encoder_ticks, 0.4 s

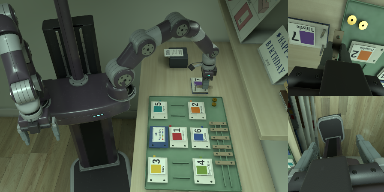R joints -14 -2 4 124 0 55 13, 326 -123 309, 0 0 -100, 0 -100 0, 94. L joints 105 44 19 78 0 39 -28, -58 640 86, 0 0 -100, 97 -23 0, 19. Torso joints 718. Base. Camera 1040 132 1122, -72 12 -69, 18 98 -3
1894,2023,2089,3453,2049,2676,2201,94,3238,2548,2262,2936,2046,2495,1731,19,718,0,0,2048

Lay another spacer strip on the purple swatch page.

1894,2023,2089,3453,2048,2676,2201,94,3288,2569,2255,2912,2045,2505,1687,16,718,0,0,2048
